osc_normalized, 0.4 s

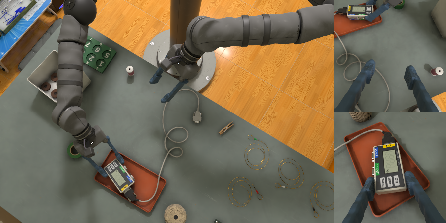R 831 -133 33, 48 52 -70, 76 -65 5, 59. L 557 -5 175, 43 -41 -80, -76 -65 -7, 62. Camera 826 69 989, -24 -5 -97, -19 98 0

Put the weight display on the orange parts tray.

[-0.004, 0.001, -0.013, 0.000, 0.000, 0.000, 0.20, 0.000, 0.000, 0.000, 0.000, 0.000, 0.000, 0.01]
